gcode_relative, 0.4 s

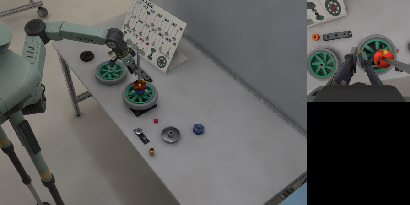R 727 -129 168, 32 -16 -94, -45 -89 -1, 10. Base. Camera -209 -959 1334, 53 40 -75, 60 -80 0

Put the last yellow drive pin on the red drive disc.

G91 G1 X-56.8 Y-22.3 Z29.8 A0.1 B0.5 C-7.9 S0.4
